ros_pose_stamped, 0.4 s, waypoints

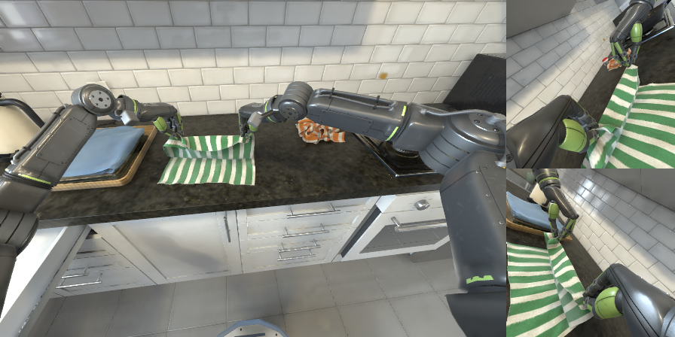R 613 -27 1049, 26 19 -95, 75 58 32, 0, tips 16 41 124, 21 51 126, 4 52 126, -12 47 122, -27 49 109. L 643 193 1044, 22 -22 -95, -67 68 -31, 0, tips 16 -38 124, 21 -51 126, 6 -48 125, -13 -47 122, -28 -49 110. Base. Head -5 42. Camera 107 -6 1357, 74 -7 -67, -9 -100 0
right_pose: {position: {x: 0.6132, y: -0.0267, z: 1.0485}, orientation: {x: 0.434, y: 0.886, z: 0.146, w: 0.075}}
right_gripper: {position: 0.0000}
right_thumb: {thumb_x: 0.0165, thumb_y: 0.0414, thumb_z: 0.1238}
right_index: {index_x: 0.0209, index_y: 0.0512, index_z: 0.1259}
right_middle: {middle_x: 0.0044, middle_y: 0.0519, middle_z: 0.1264}
right_ring: {ring_x: -0.0125, ring_y: 0.0466, ring_z: 0.1220}
right_little: {little_x: -0.0271, little_y: 0.0491, little_z: 0.1088}
left_pose: {position: {x: 0.6427, y: 0.1927, z: 1.0441}, orientation: {x: -0.376, y: 0.913, z: -0.144, w: 0.062}}
left_gripper: {position: 0.0000}
left_thumb: {thumb_x: 0.0165, thumb_y: -0.0381, thumb_z: 0.1240}
left_index: {index_x: 0.0214, index_y: -0.0514, index_z: 0.1260}
left_middle: {middle_x: 0.0060, middle_y: -0.0485, middle_z: 0.1252}
left_ring: {ring_x: -0.0127, ring_y: -0.0471, ring_z: 0.1219}
left_little: {little_x: -0.0279, little_y: -0.0491, little_z: 0.1096}
base: {forward: 0.0000, left: 0.0000, turn_left: 0.000}
head: {pan: -0.088, tilt: 0.734}

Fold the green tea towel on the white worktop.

right_pose: {position: {x: 0.6431, y: -0.0293, z: 1.0785}, orientation: {x: 0.435, y: 0.885, z: 0.148, w: 0.076}}
right_gripper: {position: 0.0005}
right_thumb: {thumb_x: 0.0195, thumb_y: 0.0741, thumb_z: 0.1059}
right_index: {index_x: 0.0188, index_y: 0.0290, index_z: 0.1159}
right_middle: {middle_x: 0.0049, middle_y: 0.0408, middle_z: 0.1204}
right_ring: {ring_x: -0.0124, ring_y: 0.0465, ring_z: 0.1219}
right_little: {little_x: -0.0279, little_y: 0.0499, little_z: 0.1087}
left_pose: {position: {x: 0.6725, y: 0.1901, z: 1.0741}, orientation: {x: -0.376, y: 0.913, z: -0.146, w: 0.064}}
left_thumb: {thumb_x: 0.0200, thumb_y: -0.0728, thumb_z: 0.1062}
left_index: {index_x: 0.0186, index_y: -0.0282, index_z: 0.1146}
left_middle: {middle_x: 0.0045, middle_y: -0.0394, middle_z: 0.1203}
left_little: {little_x: -0.0278, little_y: -0.0490, little_z: 0.1096}
base: {forward: 0.0000, left: -0.0005, turn_left: 0.000}
head: {pan: -0.091, tilt: 0.735}
